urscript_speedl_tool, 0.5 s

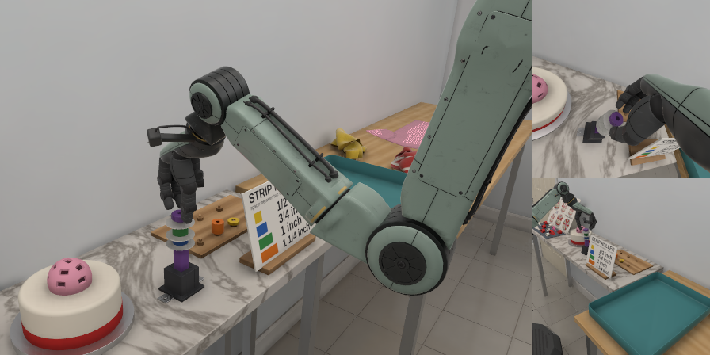R -139 371 781, 0 100 0, -49 0 87, 43, tips 19 25 149, 31 87 150, 8 87 150, -13 49 79. Base. Camera 552, 2 36 93, 100 -5 0

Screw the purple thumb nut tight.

speedl(in_tool([0.000, 0.001, -0.146, 0.00, 0.00, 0.00]), a=5)
rq_move(145)
set_thumb([0.000, 0.000, 0.000])
set_index([0.000, 0.000, 0.000])
set_middle([0.000, 0.000, 0.000])
set_ring([0.000, 0.000, 0.000])
set_base([0.000, 0.000, 0.000])
